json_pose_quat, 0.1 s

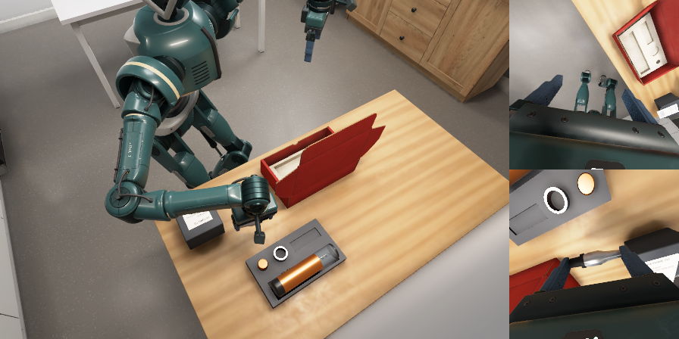R 417 -396 916, -7 10 -99, -77 -64 -1, 89. L 433 118 1145, 0 0 -100, 0 -100 0, 110. Base. Camera 547 -737 1730, -19 52 -83, 94 33 -1
{"right": {"position": [0.417, -0.396, 0.916], "rotation": [0.030, -0.905, 0.422, 0.053], "gripper": 0.089}, "left": {"position": [0.433, 0.118, 1.145], "rotation": [0.000, 1.000, 0.000, 0.000], "gripper": 0.110}, "base": [0.000, 0.000, 0.000]}

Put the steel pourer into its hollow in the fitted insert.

{"right": {"position": [0.381, -0.352, 0.924], "rotation": [0.007, -0.919, 0.394, -0.001], "gripper": 0.079}}
